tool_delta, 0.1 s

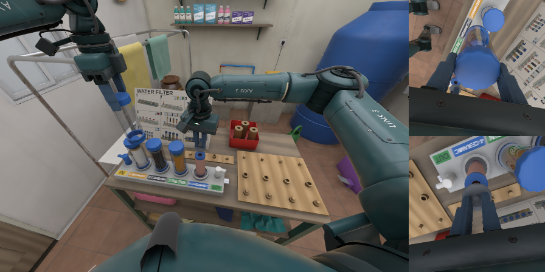R -14 346 343, 0 100 0, -96 0 28, 14. L -237 182 352, 0 100 0, -11 0 99, 57. Base. Head -13 42. Camera 560, 0 67 74, 100 0 0

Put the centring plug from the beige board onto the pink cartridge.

R506500517500500500486 L500500500500500500490
